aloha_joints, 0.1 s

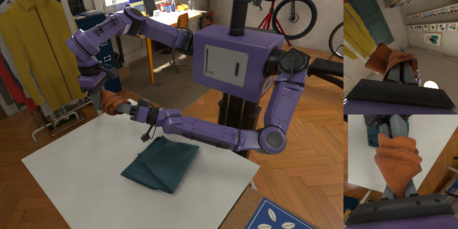R joints 124 26 57 64 -21 -110 124, 607 -214 1152, 0 0 -100, 86 50 -1, 22. L joints 51 13 120 89 68 -1 131, 584 -164 1156, 48 -84 26, 67 54 50, 13. Torso joints 791. Base. Camera 904 400 1567, -58 -54 -60, -65 76 -5
[0.884, 0.221, 2.095, 1.552, 1.180, -0.012, 2.292, 0.14, 2.169, 0.459, 0.987, 1.121, -0.359, -1.913, 2.161, 0.24, 0.791, 0.000, 0.000, 0.000]

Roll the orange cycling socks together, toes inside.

[0.842, 0.262, 2.116, 1.613, 1.172, 0.001, 2.280, 0.14, 2.168, 0.458, 0.987, 1.119, -0.359, -1.913, 2.159, 0.21, 0.791, 0.000, 0.000, 0.000]
